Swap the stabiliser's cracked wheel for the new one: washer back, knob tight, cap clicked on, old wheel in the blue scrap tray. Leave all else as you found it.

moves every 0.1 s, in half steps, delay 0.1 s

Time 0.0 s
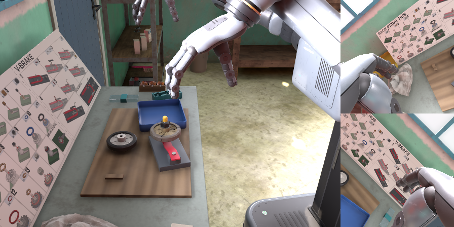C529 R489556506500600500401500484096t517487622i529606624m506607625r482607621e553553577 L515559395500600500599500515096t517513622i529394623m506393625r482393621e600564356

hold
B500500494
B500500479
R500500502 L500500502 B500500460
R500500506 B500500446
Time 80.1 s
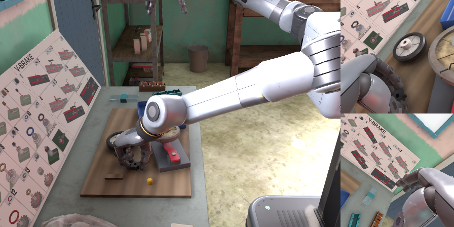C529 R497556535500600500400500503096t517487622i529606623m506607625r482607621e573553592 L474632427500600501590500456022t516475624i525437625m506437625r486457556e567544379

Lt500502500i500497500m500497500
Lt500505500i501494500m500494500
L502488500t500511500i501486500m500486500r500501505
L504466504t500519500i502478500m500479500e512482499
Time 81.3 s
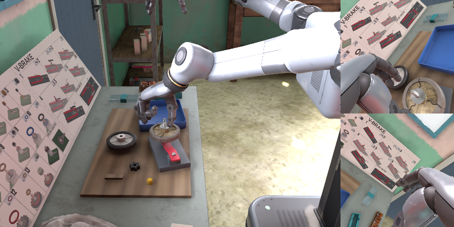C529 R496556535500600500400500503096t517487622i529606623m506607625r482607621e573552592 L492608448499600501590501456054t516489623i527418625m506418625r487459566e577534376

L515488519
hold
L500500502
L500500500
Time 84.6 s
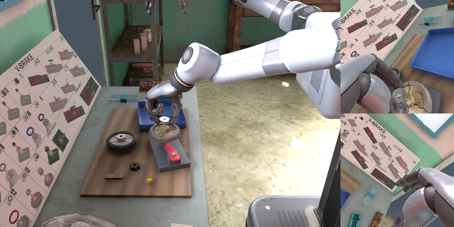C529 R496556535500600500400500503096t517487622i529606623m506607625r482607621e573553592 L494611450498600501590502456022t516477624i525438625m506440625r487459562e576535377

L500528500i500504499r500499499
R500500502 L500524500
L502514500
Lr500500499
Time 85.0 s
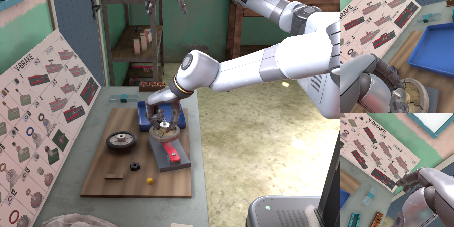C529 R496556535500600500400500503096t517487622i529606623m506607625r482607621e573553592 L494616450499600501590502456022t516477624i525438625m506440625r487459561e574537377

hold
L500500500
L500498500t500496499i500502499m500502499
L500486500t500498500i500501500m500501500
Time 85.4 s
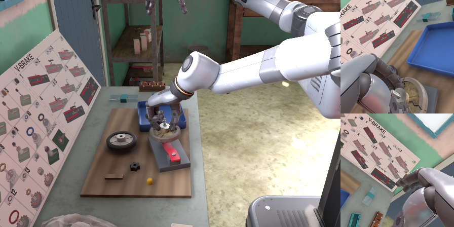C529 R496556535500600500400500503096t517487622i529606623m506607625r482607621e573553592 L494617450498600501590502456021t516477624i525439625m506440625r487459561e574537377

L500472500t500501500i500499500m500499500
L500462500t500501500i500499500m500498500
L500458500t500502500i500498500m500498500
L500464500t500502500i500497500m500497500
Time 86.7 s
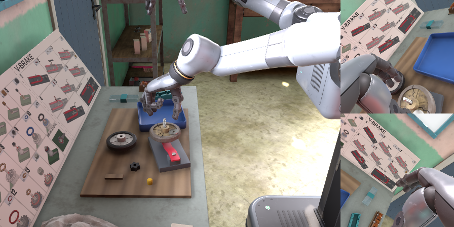C529 R496556535500600500400500503096t517487622i529606623m506607625r482607621e573553592 L494606450498600501590502456054t517488624i527418625m506418625r487460566e578533377

L500518500t500495500i500505500m500505500
L500536500
L500540500i500505500m500506500
L500532500t500496500i499505500m500506500
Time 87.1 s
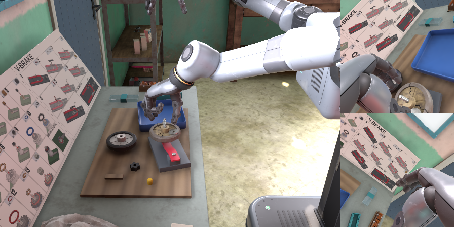C529 R496556535500600500400500503096t517487622i529606623m506607625r482607621e573553592 L494612450499600501590502456045t517484624i526423625m506423625r487460566e576535377

L502524500t500496500i499506500m500506500
L502518500t500496500i499506500m500506500
L500512500t500496500i499506500m500506500
L500508500t500495500i499506500m500506500
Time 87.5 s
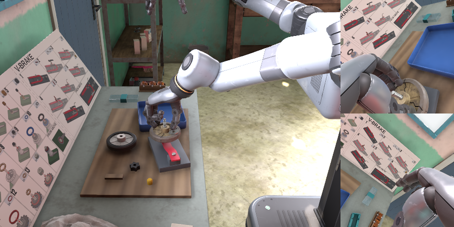C529 R496556535500600500400500503096t517487622i529606623m506607625r482607621e573553592 L494616450498600501590502456034t517480624i526430625m506430625r487460566e574536377

Lt500495500i499506500m500506500
Lt500495500i499506500m500506500
Lt500495500i499506500m500506500
Lt500499500i499506500m500506500
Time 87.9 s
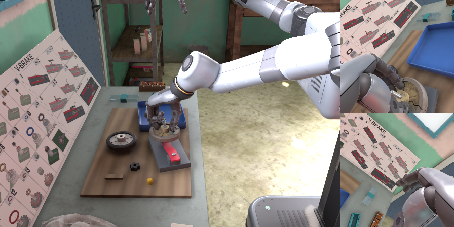C529 R497556535500600500400500503096t517487622i529606623m506607625r482607621e573553592 L494616451499600501590502456023t517476624i525436625m506437625r487460566e574537377

Li499507500m500506500
Lt500497499i500502499m500501499
Lt500491498i500503498m500502498r500500499
L500502498r500500497
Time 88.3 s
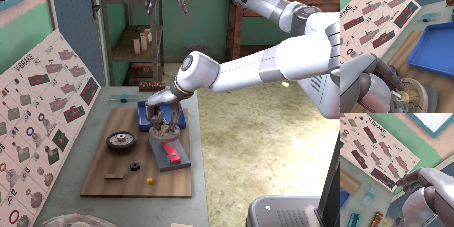C529 R496556535500600500400500503096t517487622i529606623m506607625r482607621e573553592 L494616451498600501590502456019t517476624i525440625m506440625r487460566e574537377

R500500498 L500500498t501493499m500502499
Lr500500497
Lt500497500i500502500m500501500r500500499
Lt499500500i500501500m500501500r500500502
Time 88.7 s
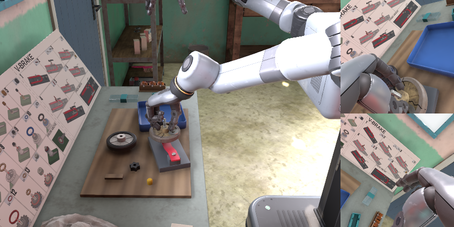C529 R496556535500600500400500503096t517487622i529606623m506607625r482607621e573553592 L494616450499600501590502456019t517474624i525439625m506440625r487460563e574537377

Lt500501500i500499500m500499500
Lt500502500i500498500m500498500
Lt500502500i500497500m500497500
Lt500503500i500497500m500497500
Lt500507500i501491500m500491500
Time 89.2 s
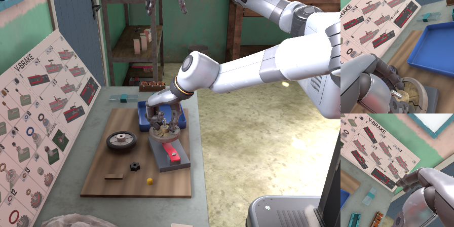C529 R496556535500600500400500503096t517487622i529606623m506607625r482607621e573553592 L494616450498600501590502456023t517476624i525437625m506437625r487460565e574537377

Lt500507500r500500501
Lt500507500
Lr500500501
Lt500505500
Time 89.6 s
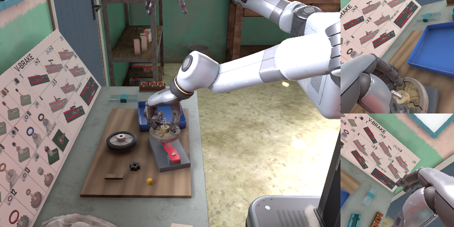C529 R496556535500600500400500503096t517487622i529606623m506607625r482607621e573553592 L494616450498600501590502456036t517481624i526429625m506429625r487460566e574537377

hold
Lt500504500
hold
hold
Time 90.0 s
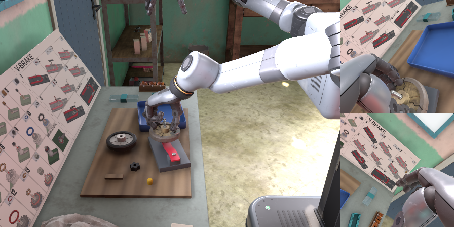C529 R496556535500600500400500503096t517487622i529606623m506607625r482607621e573553592 L494616450498600501590502456037t517482623i526428625m506429625r487460566e574537377

L502502498t500496501i499506500m500506500
L500504498t500495501
Lt500495500i499506499
L500504500t500494500i499507500m500506500
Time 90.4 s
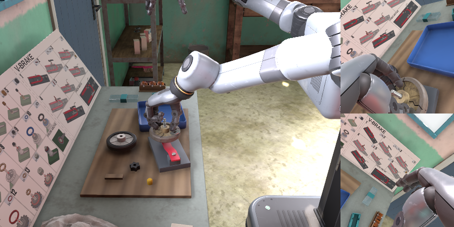C529 R497556535500600500400500503096t517487622i529606623m506607625r482607621e573553592 L494616450499600501590502456027t517477624i525434625m506434625r487460566e574537377

Lt500494500m500506500
Lt500495500i500505500m500506500
Lt500501500i500502500m500506500
Lt500497499i500503499m500502499
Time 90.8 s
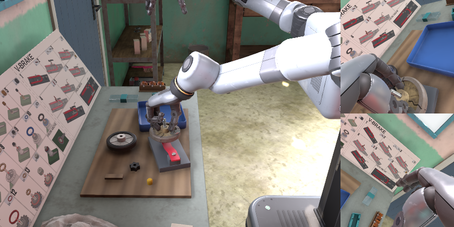C529 R497556535500600500400500503096t517487622i529606623m506607625r482607621e573553592 L494617450499600501590502456019t517475624i525438625m506440626r487460566e574537377

Lt501493498i500505498m500502498r500500499
Li500504499r500500497
Lt500495499i500502499m500501499r500500498
Lt500499500i500501500m500501500r500500501
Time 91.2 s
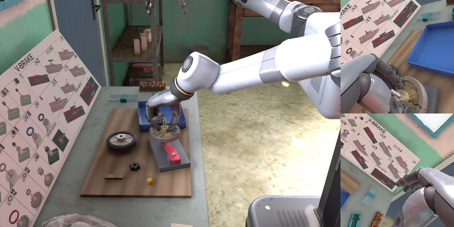C529 R496556535500600500400500503096t517487622i529606623m506607625r482607621e573553592 L494617450499600501590502456018t517474623i525439625m506440625r487459564e574537377

Lt500502500i500499500m500500501
Lt500503500m500499500
Lt500503500i500498500m500498500
Lt500503500i500497500m500497500
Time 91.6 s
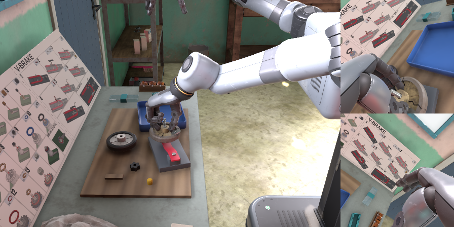C529 R496556535500600500400500503096t517487622i529606623m506607625r482607621e573553592 L494617450498600501590502456022t517476624i525437625m506439625r487459566e574537377

Lt500506500i501493500m500493500
Lt500508500i501492500m500490500
hold
Lt500506500
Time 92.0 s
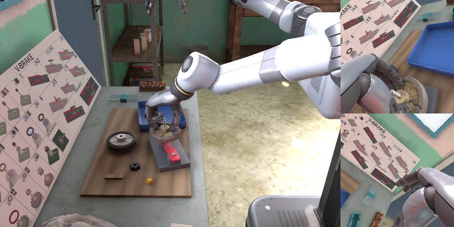C529 R496556535500600500400500503096t517487622i529606623m506607625r482607621e573553592 L494617450498600501590502456036t516481623i526429625m506430625r487459566e574537377

Lr500500501
hold
hold
L500502500t501498501i500504500m500504500
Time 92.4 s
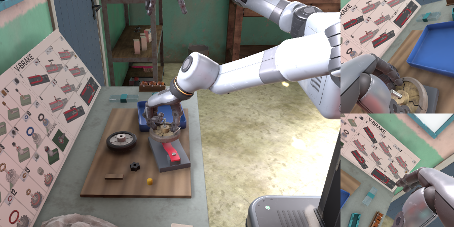C529 R496556535500600500400500503096t517487622i529606623m506607625r482607621e573553592 L494617450498600501590502456038t516483623i526428625m506428625r487459567e574537377

L500504500t500495501i499506500m500506500
Lt500495500i499506499
Lt500494500i499507500m500506500
Lt500494500i499506500m500506500
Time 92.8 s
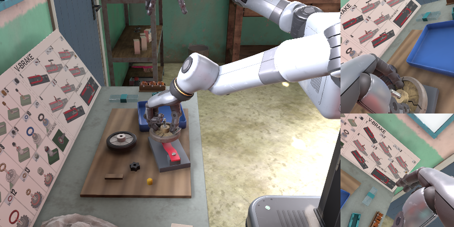C529 R496556535500600500400500503096t517487622i529606623m506607625r482607621e573553592 L494617450498600501590502456027t517478624i525435625m506434625r487459567e574537377

Lt500495500m500506500
Lt500499500i499506500m500506500
Li500501499m500506499
Lt500496499i500503499m500502499
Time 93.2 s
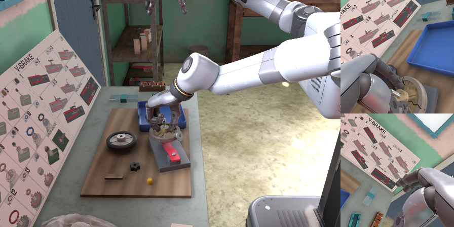C529 R496556535500600500400500503096t517487622i529606623m506607625r482607621e573553592 L494617450498600501590502456020t517476624i525439625m506441625r487459567e574537377

Lt501491499i500503499r500500498
Lt500492499r500500497
hold
Lt500495499m500502499r500500497
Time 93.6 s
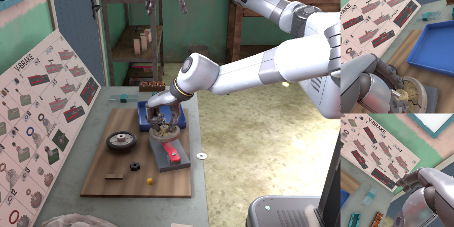C529 R496556535500600500400500503096t517487622i529606623m506607625r482607621e573553592 L494617450498600501590502456018t517474624i525439625m506440625r487459564e574537377

Lr500500497
hold
hold
L502500500t500497499i500502499m500501499
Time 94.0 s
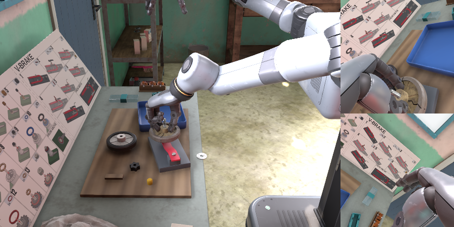C529 R496556535500600500400500503096t517487622i529606623m506607625r482607621e573553592 L494617450498600501590502456018t516474624i525439625m506440625r487459562e574537377

Lt500499500i500499500m500500501r500500501
Lt500501500m500499500
Lt500502500i500498500m500498500
Lt500502500i500498500m500497499
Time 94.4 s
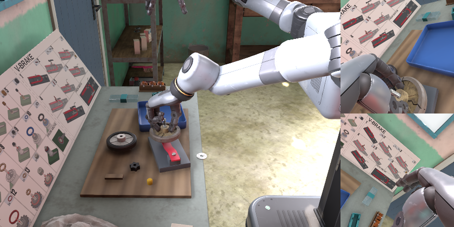C529 R496556535500600500400500503096t517487622i529606623m506607625r482607621e573553592 L494617450498600501590502456021t516476624i525437625m506439625r487459562e574537377

Lt500503500i500497500m500497500
Lt500506500i501490500m500490500r500500502
Lt500503500i501492500r500500503
Lt501500500r500500503
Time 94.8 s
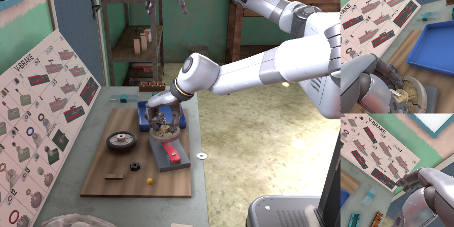C529 R496556535500600500400500503096t517487622i529606623m506607625r482607621e573553592 L494617450498600501590502456034t516480624i526429625m506430625r487460564e574537377

Lr500500502
hold
Lr500500501
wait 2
Lt500493500i499508500m500506500
L500502500
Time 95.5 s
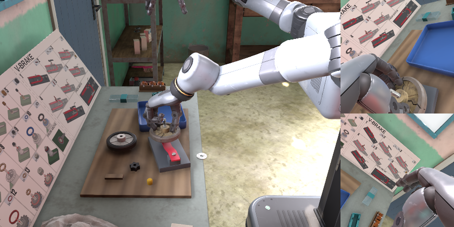C529 R496556535500600500400500503096t517487622i529606623m506607625r482607621e573553592 L494617450498600501590502456032t517477624i526429625m506429625r487460566e574537377

Li499508499
Lt500500499i499508499m500506499
Li499507499m500506499
Li500501500m500505500
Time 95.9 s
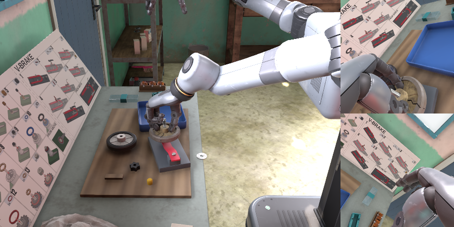C529 R496556535500600500400500503096t517487622i529606623m506607625r482607621e573553592 L494618450498600501590502456021t517475624i525439625m506437624r487460567e574537377

Lm500504501
Lt500499500m500504500
Li500501500m500501500
Lt500495499i500504499m500501498r500500499
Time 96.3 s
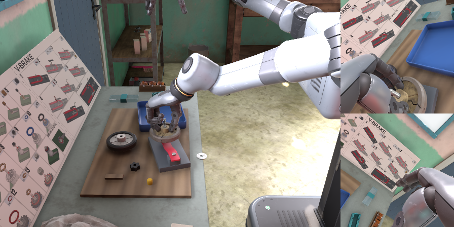C529 R496556535500600500400500503096t517487622i529606623m506607625r482607621e573553592 L494618450498600501590502456020t517476623i525439625m506440625r487459566e574537377

Lt500494499m500501499r500500497
L500500498m500502499
Lr500500497
Lr500500497
hold
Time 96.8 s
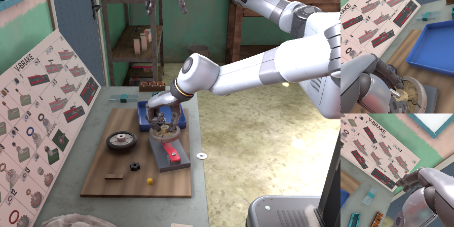C529 R496556535500600500400500503096t517487622i529606623m506607625r482607621e573553592 L494618450498600501590502456019t517475623i525439625m506440624r487459563e574537377

Lt501494499i500504499m500503499
Lt501488498i499506498m500506498r500499499
Lt502482495i499510497m500509496r500499498
Lt502481495r500499498
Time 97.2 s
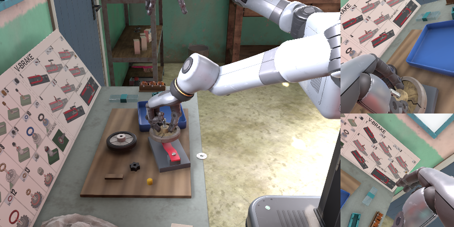C529 R496556535500600500400500503096t517487622i529606623m506607625r482607621e573553592 L494618450498600501590502456017t517473623i525440625m506441624r487459561e574537377

Li499511497m500509496r500499497
hold
Lr500499498
L500496498
L500478498
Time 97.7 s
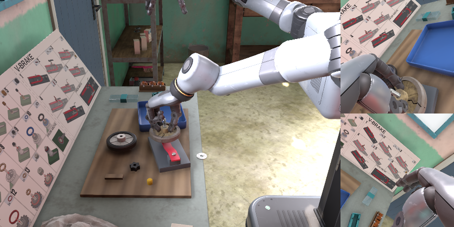C529 R496556535500600500400500503096t517487622i529606623m506607625r482607621e573553592 L494618450498600501590502456016t517473623i525440625m506441624r486457557e574537377

L500454500t501480494i499511496m500509496r500500499
L500430500t501478493i499512495m500510495e520470503
L500420500t502475492i499514495m500511495
L500430500t502478493i499512495m500510495
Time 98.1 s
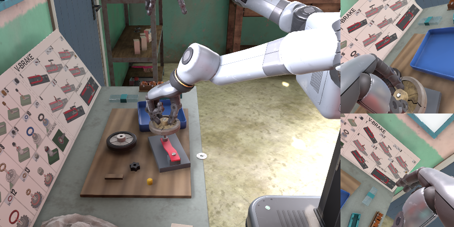C529 R496556535500600500400500503096t517487622i529606623m506607625r482607621e573553592 L494607450498600501590502456016t517473623i525440625m506441624r486457556e578532377

L500452506498500498500t502480494i499511496m500509496
L496478536
L492498572t502478493i499512496m500510496e459480546
L489516594t503475492i499513495m500511495e445482561
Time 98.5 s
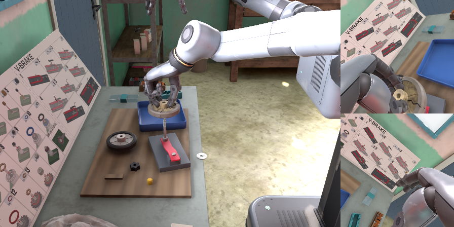C529 R496556534500600500400500503096t517487622i529606623m506607625r482607621e573553592 L494598455499600501590501456016t516473623i525440625m506441624r486457556e575529381

L488526600t503474491i499514495m500512494e440490567
L489534598e440498571
L489538594e444506571
L491542590e448514569
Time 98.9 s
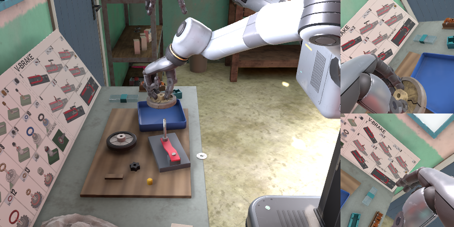C529 R496556535500600500400500503096t517487622i529606623m506607625r482607621e573553592 L491604476500600500590500456016t516473623i525440625m506441624r486457556e562528397

L494544580500502500500e455520562
L495542556e465522544
L496540530502500500500e474522527
L499538510e483520511
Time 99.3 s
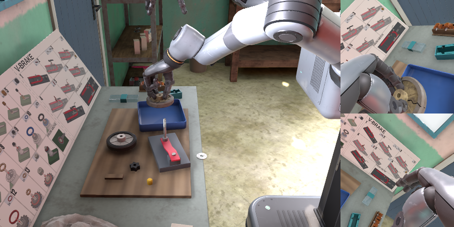C529 R496556535500600500400500503096t517487622i529606623m506607625r482607621e573553592 L489614491500600499589500455016t516473623i525440625m506441624r486457556e554532408

L500534500
L500520498500500500500
L500506500
hold
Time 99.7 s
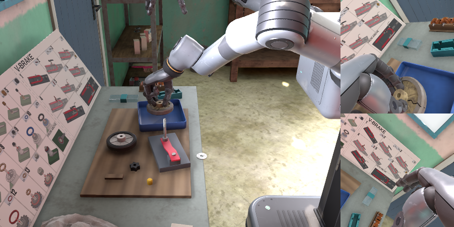C529 R496556535500600500400500503096t517487622i529606623m506607625r482607621e573553592 L489620492500600500590500456016t516473623i525440625m506441624r486457556e553535408

R502498500 L502500502
hold
hold
L500506500
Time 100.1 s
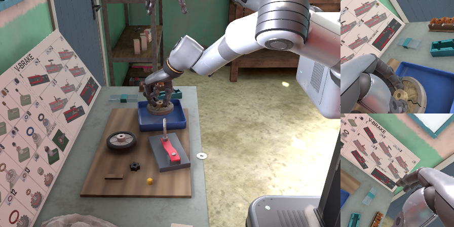C529 R496556535500600500400500503096t517487622i529606623m506607625r482607621e573553592 L489620492500600500590500456016t516473623i525440625m506441624r486457556e553535408

L502512498
R500500500 L502516498
L502516500
L500516500
